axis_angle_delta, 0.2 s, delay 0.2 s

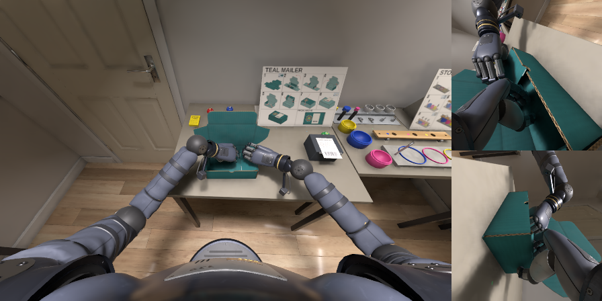R 522 -116 55, 76 22 -61, -2 95 31, 40, tips 15 20 124, 20 76 125, 4 75 125, -12 72 122, -28 74 109. L 514 -8 20, 42 -1 -91, 5 100 1, 26, tips 15 -26 124, 21 -67 125, 4 -67 126, -13 -68 122, -27 -69 109. Base. Head 0 53. Camera 122 1 606, 61 0 -79, 0 -100 0

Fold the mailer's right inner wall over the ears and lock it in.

right position: 0.3 -0.2 -1.5; rotation: -0.97 -0.05 0.22 18.0; gripper: 2.6; thumb: 0.1 0.9 -0.1; index: 0.0 -0.6 0.0; middle: 0.0 -0.3 -0.1; ring: 0.0 -0.3 0.0; little: 0.0 -0.3 0.0
left position: 0.0 0.0 -1.0; rotation: 0.88 0.48 0.01 1.0; gripper: 3.4; thumb: 0.0 0.0 0.0; index: 0.2 -1.6 0.2; middle: 0.0 -0.1 0.0; little: 0.0 0.1 0.0
base: 0.0 0.0 0.0
head: 0.1 0.0
